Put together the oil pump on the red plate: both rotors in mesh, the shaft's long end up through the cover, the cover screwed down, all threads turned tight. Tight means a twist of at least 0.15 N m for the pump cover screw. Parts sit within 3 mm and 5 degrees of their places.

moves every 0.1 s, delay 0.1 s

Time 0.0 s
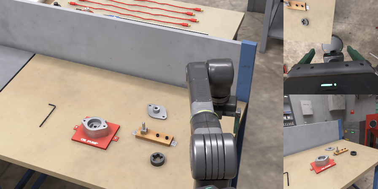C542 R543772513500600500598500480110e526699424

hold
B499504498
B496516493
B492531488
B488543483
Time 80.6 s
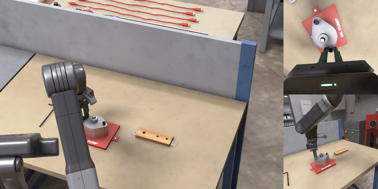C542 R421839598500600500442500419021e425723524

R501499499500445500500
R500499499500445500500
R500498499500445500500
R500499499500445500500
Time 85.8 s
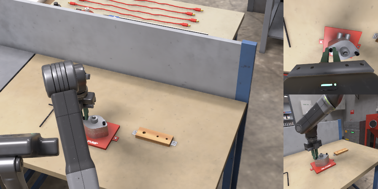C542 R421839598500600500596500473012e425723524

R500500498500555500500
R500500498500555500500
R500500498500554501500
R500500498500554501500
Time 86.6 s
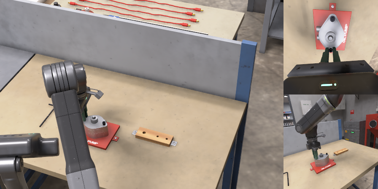C542 R421839598500600500464500407012e425723525

R500500499500554500500
R500500499501542500500
R500500499501520500500
R500500499500505500500
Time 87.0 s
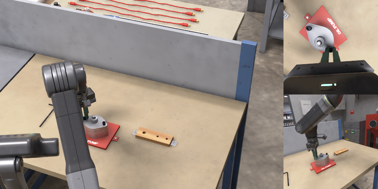C542 R421839598500600500413500450012e425723525

hold
hold
R500499499501500500510
R500499499500500500509
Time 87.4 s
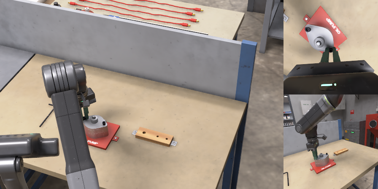C542 R421839598500600500412500452012e425723525

R500499499500499501500
hold
hold
hold
R501499499500488500500
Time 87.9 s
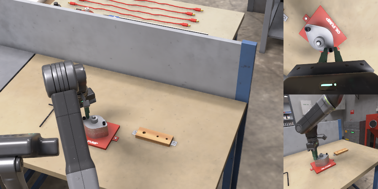C542 R421839598500600500413500451021e425723525

R501499499500466500500
R501499499500450500500
R500499498501446500500
R500499498501446500500
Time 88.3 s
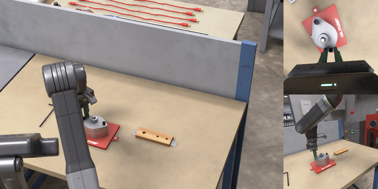C542 R421839598500600500442500419021e425724525

R500498499500445500500
R501498499500445500500
R501499499500445500500
R501499498500446500500
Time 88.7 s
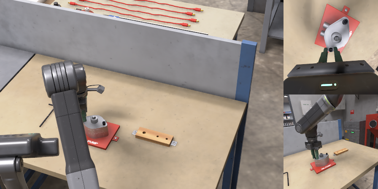C542 R421839598500600500521500402021e425723524

R500499499500446500500
R500499499500445500500
R501499499500445500500
R501499498500445500500
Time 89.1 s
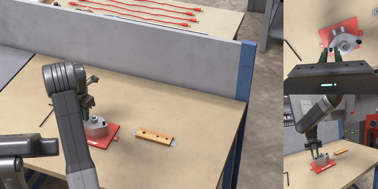C542 R421839598500600500586500449021e425723524

R500499498500446500500
R500499499500446500500
R501499499500445500500
R501499499500445500500
